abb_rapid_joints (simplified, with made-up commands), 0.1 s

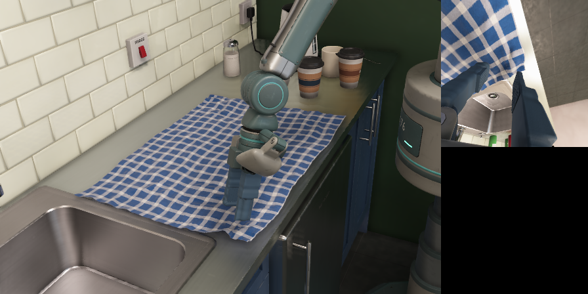R joints -28 52 91 18 21 -7, 620 341 969, 21 23 -95, -35 93 15, 47. Torso joints 334. Camera 649 1140 1564, 1 -88 -48, -100 2 -5
MoveAbsJ [-27.8,51.7,90.8,17.7,20.6,-7.3], v10, fine, tool0;
g_MoveTo 47.5;
Set_torso [334.0];

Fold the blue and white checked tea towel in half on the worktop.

MoveAbsJ [-29.7,52.1,91.0,18.9,17.5,-6.3], v150, fine, tool0;
g_MoveTo 64.0;
